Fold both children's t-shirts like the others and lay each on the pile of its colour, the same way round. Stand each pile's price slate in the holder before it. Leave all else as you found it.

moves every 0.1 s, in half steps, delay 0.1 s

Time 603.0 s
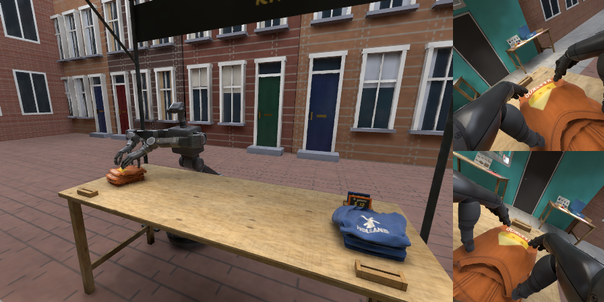C513 R310606617510595470450479416096t515490623i521601626m504603626r488604621l472602603e278569722 L331606596468595503569522569096t515511624i521395624m504395625r487394622l472396603e443564608

R495434495509500491500 L503436505509500491500t500501500
R497434495511500491500 L503436505511500491500
R498440498511500491500 L503438506511500491500e487462508
R500444500511500491500 L505444507511500491500
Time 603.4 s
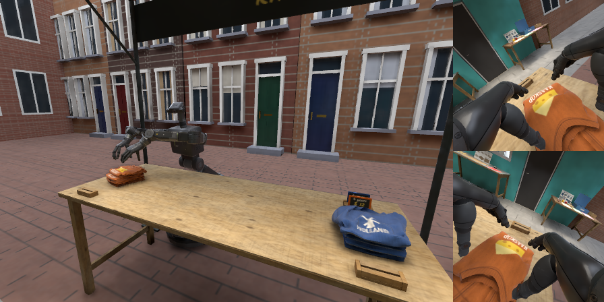C513 R310595616516596477449488415096t515490623i521601626m504603626r488604621l472602603e280562720 L332595597473596510570513570096t515511623i521395624m504395625r487394622l472396603e442557609

R502452502509500493500 L507452509509500491500
R504462503507500495500 L505462509507500493500
R503474505505500497500 L503472506505500497500
R501484504505500497500 L504486503504500499500
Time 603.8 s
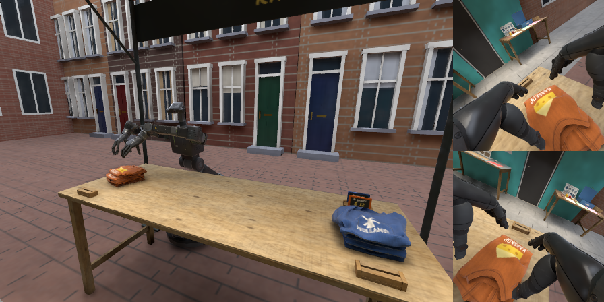C513 R310587617520596482448494415096t515490623i521601626m504603626r488604621l472602603e282558719 L333587599477596515571506571096t515511623i521395624m504395625r487394622l472396603e440553610

L504492503502500498500
hold
R502498502
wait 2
B500501500
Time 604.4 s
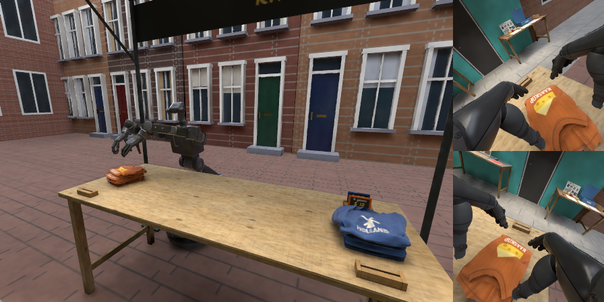C513 R310586617521596483448496414096t515490623i521601626m504603626r488604621l472602603e282558718 L333586599478596516571504571096t515511623i521395624m504395625r487394622l472396603e440552611

B500504500
B499509501
B499513502
B499516502
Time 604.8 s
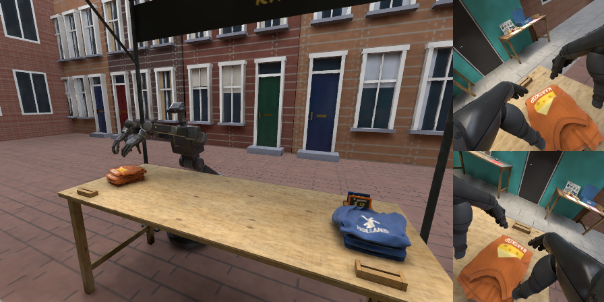C513 R313586616521596483449496414096t515490623i521602626m504603626r488604621l472602603e285558716 L336586597478596516570504571096t515511623i521395624m504395625r487394622l472396603e443552609

B499520502
B498524502
B498528503
B498531503
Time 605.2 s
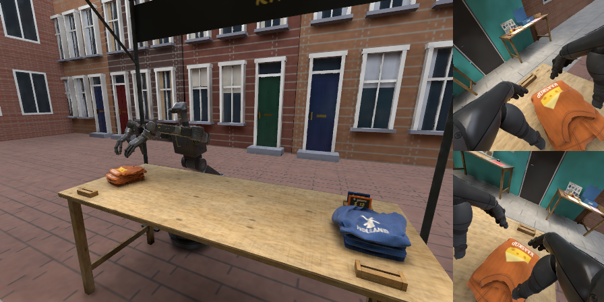C513 R322586610521596483449496414096t515490623i521602626m504603626r488604621l472602603e293558710 L345586592478596516570504571096t515511623i521395624m504395625r487394622l472396603e452552604

B497534504
B497538504
B497541505
B497545505
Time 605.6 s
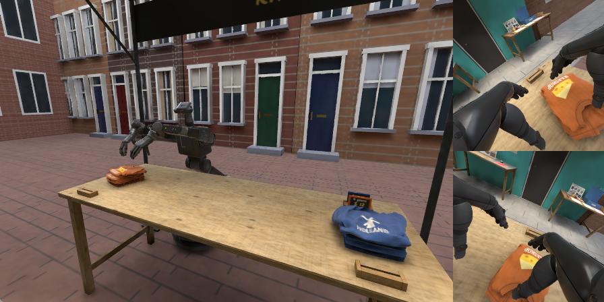C513 R335586602521596483450496413096t515490623i521602626m504603626r488604621l472602603e307558701 L358586584478596515569504572096t515511623i521395624m504395625r487394622l472396603e467552597

B496548505
B496550505
B496554506
B496556506
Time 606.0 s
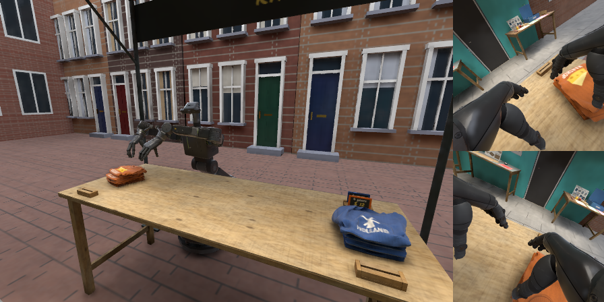C513 R354586590521596484451496413096t515490623i521602626m504603626r488604621l472602603e325558688 L378586573478596515568504573096t515511623i521395624m504395625r487394622l472396603e487552587

B495559506
B495561506
B495564507
B495566507
